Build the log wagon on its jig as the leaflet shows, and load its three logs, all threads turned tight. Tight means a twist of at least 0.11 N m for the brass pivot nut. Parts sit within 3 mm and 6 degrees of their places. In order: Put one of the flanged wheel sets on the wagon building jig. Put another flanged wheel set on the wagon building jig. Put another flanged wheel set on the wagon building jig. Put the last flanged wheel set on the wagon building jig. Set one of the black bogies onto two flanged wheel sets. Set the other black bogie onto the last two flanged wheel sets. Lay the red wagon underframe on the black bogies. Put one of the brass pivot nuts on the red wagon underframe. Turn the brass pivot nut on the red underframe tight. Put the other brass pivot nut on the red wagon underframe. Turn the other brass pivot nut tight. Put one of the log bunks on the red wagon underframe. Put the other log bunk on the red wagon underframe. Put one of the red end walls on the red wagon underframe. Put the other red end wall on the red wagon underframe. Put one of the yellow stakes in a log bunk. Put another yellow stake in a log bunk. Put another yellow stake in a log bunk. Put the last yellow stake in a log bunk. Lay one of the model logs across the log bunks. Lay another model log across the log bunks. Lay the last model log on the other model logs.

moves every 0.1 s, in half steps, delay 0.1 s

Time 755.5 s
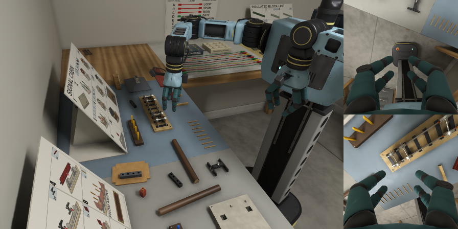C535 R506621440498600495527505596060t519462631i519538631m481538631r481462631e525570519 L586594397500600500439500579030t519523631i519477631m481477631r481523631e637547340

R592504357503568497500
R592506357501566498500
R592510357501566498500e503504349
R592516360501568498500e517506348
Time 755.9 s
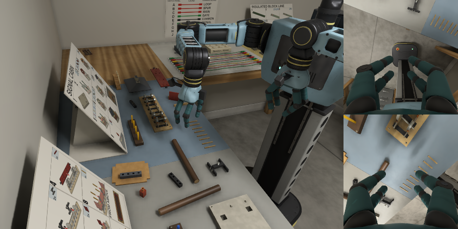C535 R520622417498600498560503580060t519462631i519538631m481538631r481462631e521571497 L586594397500600500439500579030t519523631i519477631m481477631r481523631e637547340

R591522362501568498500e531506347
R588530365501566498500
R580540376500554497500
R568546394498542499500
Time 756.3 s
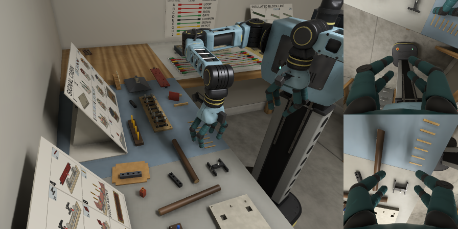C535 R535626394499600501585500553060t519462631i519538631m481538631r481462631e525572473 L587594397500600500439500579030t519523631i519477631m481477631r481523631e637547340

R547550427497526500500
R529544457497514500500
R514530481
R505516494
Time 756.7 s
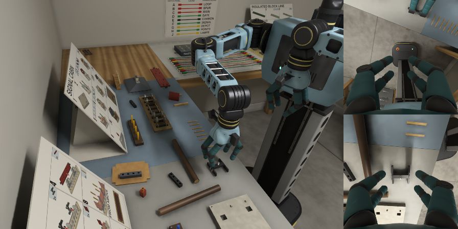C535 R542634382500600501592500539060t519462631i519538631m481538631r481462631e533575458 L587594397500600500439500579030t519523631i519477631m481477631r481523631e637547340

hold
hold
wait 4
R499498504
R498498506
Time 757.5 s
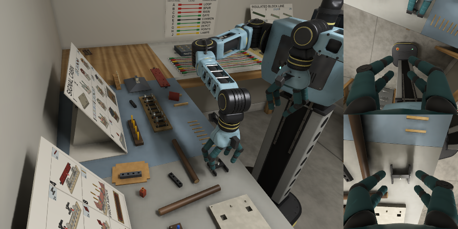C535 R543635381500600500592500539060t519462631i519538631m481538631r481462631e533576457 L587594397500600500439500579030t519523631i519477631m481477631r481523631e637547340

hold
hold
hold
R502502501
